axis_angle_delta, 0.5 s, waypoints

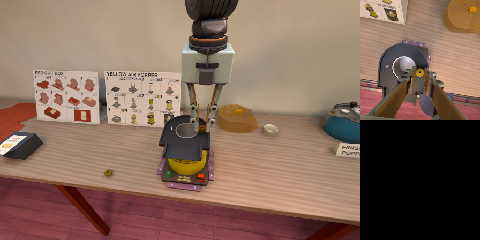R 619 346 200, 0 0 -100, 3 -100 0, 23. Base. Camera 202 349 545, 77 13 -62, 14 -99 -3

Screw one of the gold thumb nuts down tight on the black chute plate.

position: 0.1 0.0 0.0; rotation: 0.00 0.00 -1.00 46.6; gripper: 0.0
base: 0.0 0.0 0.0
